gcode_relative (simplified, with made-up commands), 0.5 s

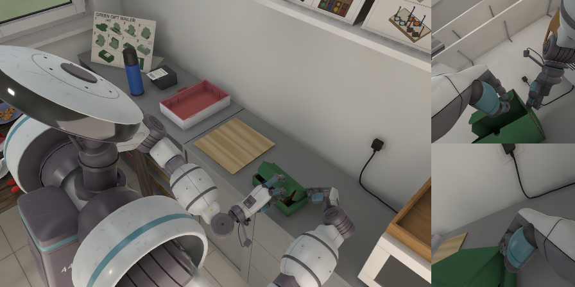R 759 -74 847, -2 87 -49, 98 -9 -19, 0, tips 30 55 100, 26 60 154, 9 54 93. L 621 -34 913, 91 -6 -41, -40 4 -91, 25, tips 25 -45 153, 30 -71 155, 6 -110 155. Base. Camera -77 -515 1958, 46 56 -69, 77 -64 -1

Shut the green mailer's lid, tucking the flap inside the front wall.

T2 G91 G1 X10.1 Y-0.9 Z-10.0 A0.7 B9.3 C0.0 S23.6
T2 M100 (index) -1.6 3.6 -1.3
